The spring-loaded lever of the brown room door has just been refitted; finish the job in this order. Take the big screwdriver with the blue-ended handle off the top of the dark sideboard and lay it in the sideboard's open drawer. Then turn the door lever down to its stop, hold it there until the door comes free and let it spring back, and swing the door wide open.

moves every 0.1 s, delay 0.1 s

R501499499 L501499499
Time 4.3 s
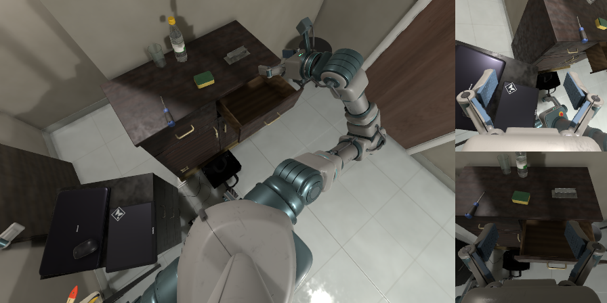C569 R535604370444549567576500565096e618634316 L354627245498558581589464529096e392649156 E459569

B499496496
B497487487
B493475475
B489462463
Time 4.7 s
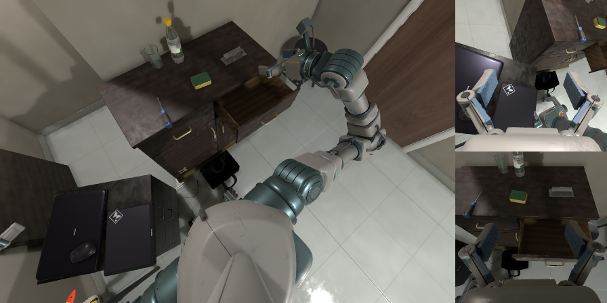C569 R536603371444549567576499565096e619634318 L355628246498558581588463528096e394649156 E459569

B487452453
B484445445
B482442441
B481440438
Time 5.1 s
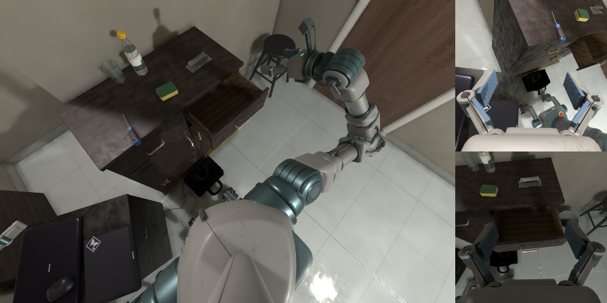C569 R538604372444549566576500564096e620636315 L356627247498559581589464529096e394648157 E459569

L500498497 B482442439
R497496496 B483446443
B485452450
B488461459
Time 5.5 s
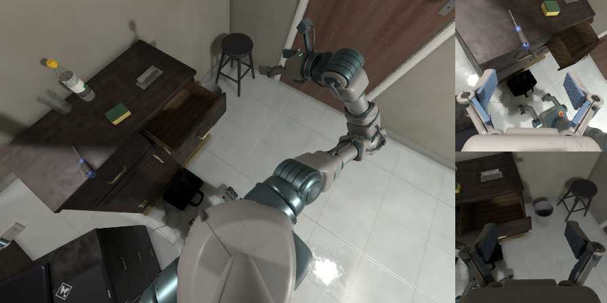C569 R535604370444549566576500565096e613634315 L354626245498559581589464529096e389649151 E459569

B492471470
B495483482
hold
hold
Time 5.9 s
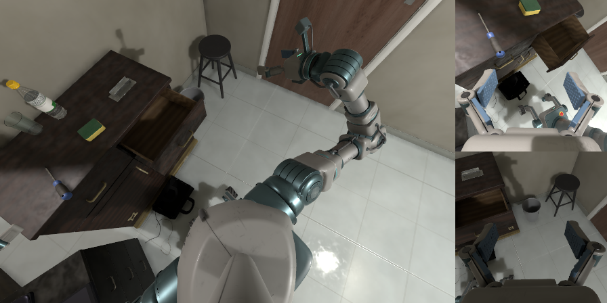C570 R533604369443549566576501565096e614633314 L352626244498559581589464529096e389649153 E459569

hold
hold
hold
hold
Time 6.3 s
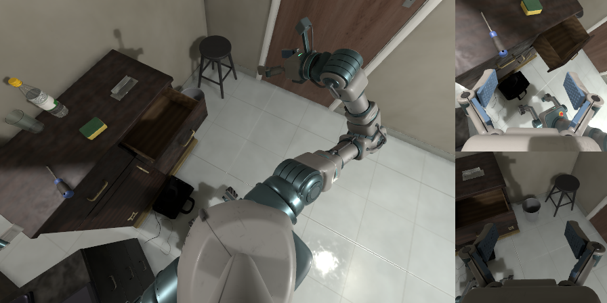C569 R535603370444549567576499565096e619633317 L354627245498558581588463529096e393649157 E459569

hold
hold
hold
hold
